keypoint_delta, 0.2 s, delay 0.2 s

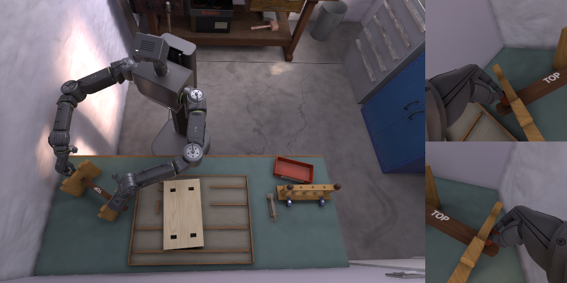R -652 1150 351, 28 95 -16, -51 1 -86, 0, tips 13 33 104, 14 49 105, 5 37 57, -8 33 51, -17 33 46. L -412 1133 206, -27 95 16, 52 0 86, 0, tips 14 -35 104, 14 -44 105, 5 -36 61, -8 -34 55, -18 -33 49. Base. Camera 1306, 4 90 43, 100 -5 0

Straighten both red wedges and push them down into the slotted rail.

R498517499506499500501499492t504530483i506469482m500500498r500500498l500501497 L500521498496498503496498503t503471483i506528482m500500496r500500496l500500498 B500500500
